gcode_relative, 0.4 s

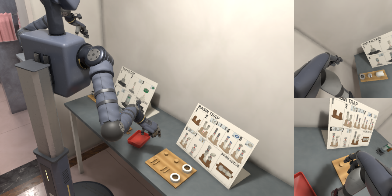R 262 -411 139, 19 7 -98, 35 -94 0, 58, tips 15 -3 125, 14 97 126, 6 44 74, -10 40 66, -22 39 59. L 484 272 546, 0 0 -100, -100 0 0, 96, tips 15 12 123, 21 -106 124, 4 -106 125, -13 -107 122, -28 -104 102. Base. Camera -703 -885 1001, 77 41 -50, 48 -87 3

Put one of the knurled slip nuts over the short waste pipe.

T1 G91 G1 X-43.4 Y-83.9 Z-22.6 A-2.0 B4.8 C-6.3 S58.1
